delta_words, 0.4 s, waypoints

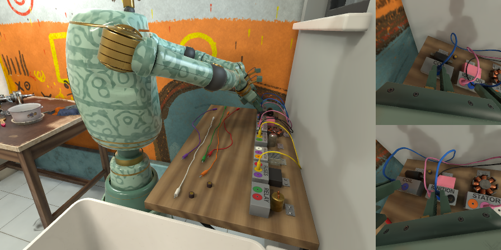R 353 361 1020, 66 74 9, 14 0 -99, 10. L 388 351 1135, 66 75 -9, -14 0 -99, 9. Base. Camera 433, 0 40 92, 100 0 0

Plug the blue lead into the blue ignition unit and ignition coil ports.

R left 1 down 8 near 1 tipaway 0 close 10 L down 4 tipaway 0 close 9 B500500500
